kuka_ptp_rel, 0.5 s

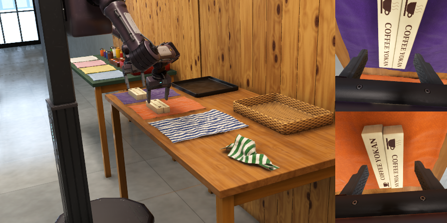R joints 16 35 -51 103 -64 -40 31, 331 -48 63, 1 34 -94, -100 3 0, 79. L joints 23 69 -60 103 -52 -7 16, 337 267 64, -1 -34 -94, 100 -4 1, 79. Torso joints 880. Base. Camera -367 -1773 588, 38 87 -30, 91 -41 -6

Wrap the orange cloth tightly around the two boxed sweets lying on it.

R: PTP_REL {A1 -4.99, A2 6.83, A3 1.00, A4 7.03, A5 2.45, A6 1.09, A7 -0.11}
R: GRIP(73.3)
L: PTP_REL {A1 -1.58, A2 -5.65, A3 -1.50, A4 8.62, A5 -0.08, A6 -11.77, A7 8.11}
L: GRIP(70.3)
